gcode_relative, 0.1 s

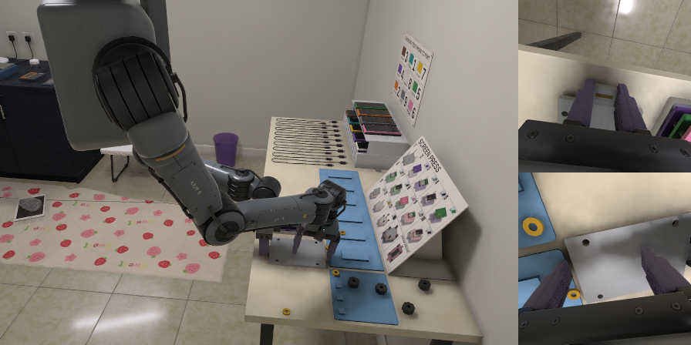R 486 -99 33, -12 6 -99, -90 41 13, 94. L 361 -20 14, 0 -1 -100, 42 91 -1, 30. Base. Camera 9 -853 828, 31 80 -52, 94 -35 3

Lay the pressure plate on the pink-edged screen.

T1 G91 G1 X-1.7 Y0.8 Z-1.9
T2 G91 G1 X0.0 Y0.0 Z0.0 A0.0 B0.0 C0.0 S21.2
